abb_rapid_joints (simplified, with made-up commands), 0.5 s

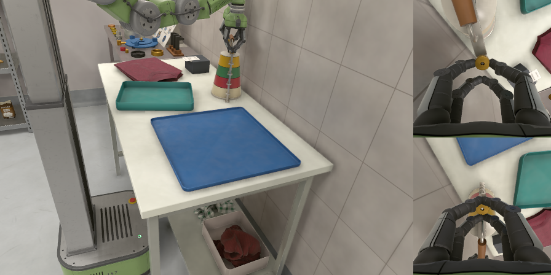R joints -25 52 30 27 124 142 -14, 630 61 255, 0 0 -100, -96 29 0, 0, tips 19 -6 146, 18 4 146, -18 6 147, -18 -4 146. L joints 5 69 -6 50 121 147 81, 702 249 250, 0 0 -100, -82 58 0, 18, tips 19 17 145, 18 -17 145, -18 -4 145, -18 5 146. Torso joints 792. Base. Camera 73 -1109 602, 31 79 -53, 94 -33 6
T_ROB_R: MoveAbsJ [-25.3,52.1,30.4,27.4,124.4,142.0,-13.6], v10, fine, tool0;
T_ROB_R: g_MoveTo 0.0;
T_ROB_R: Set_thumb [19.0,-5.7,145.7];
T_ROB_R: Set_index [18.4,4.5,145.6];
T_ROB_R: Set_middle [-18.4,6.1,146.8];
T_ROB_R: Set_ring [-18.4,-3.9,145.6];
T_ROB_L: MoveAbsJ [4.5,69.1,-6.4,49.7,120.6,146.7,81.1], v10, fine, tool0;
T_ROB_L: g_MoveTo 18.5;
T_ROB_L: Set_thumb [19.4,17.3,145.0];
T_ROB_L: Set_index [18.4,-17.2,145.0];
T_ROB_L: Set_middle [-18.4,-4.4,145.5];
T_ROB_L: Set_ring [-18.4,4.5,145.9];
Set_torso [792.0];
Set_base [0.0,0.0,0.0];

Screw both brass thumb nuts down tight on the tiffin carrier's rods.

T_ROB_R: MoveAbsJ [-25.2,51.8,30.4,27.6,124.5,141.9,-13.5], v10, fine, tool0;
T_ROB_R: Set_thumb [18.9,10.0,137.5];
T_ROB_R: Set_index [18.4,-18.1,133.2];
T_ROB_R: Set_middle [-18.4,-18.3,133.0];
T_ROB_R: Set_ring [-18.4,18.9,133.0];
T_ROB_L: MoveAbsJ [4.4,69.5,-6.2,48.7,121.5,145.9,75.5], v10, fine, tool0;
T_ROB_L: g_MoveTo 3.8;
T_ROB_L: Set_thumb [18.7,-12.7,128.8];
T_ROB_L: Set_index [20.4,24.8,118.0];
T_ROB_L: Set_middle [-18.4,38.3,110.7];
T_ROB_L: Set_ring [-18.4,-38.5,110.8];
Set_base [0.0,0.1,0.0];
